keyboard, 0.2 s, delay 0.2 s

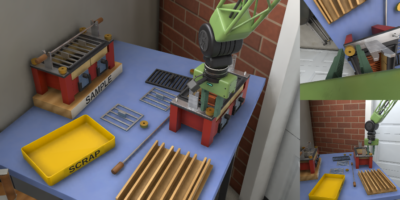R 183 671 826, 0 100 0, -77 0 63, 33. Base. Camera 797, 1 60 80, 100 -1 0

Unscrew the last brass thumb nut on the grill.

> a1 e18
